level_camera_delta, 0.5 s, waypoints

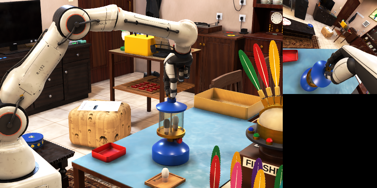R 122 480 1603, 1 100 0, -10 1 99, 16, tips 22 46 176, 34 85 178, 8 83 177, -14 60 80, -31 59 72. Camera 1549, 0 29 96, 100 0 0

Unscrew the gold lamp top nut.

R500500500500469501485t499521493i498488496m500492496r500500500l501500500
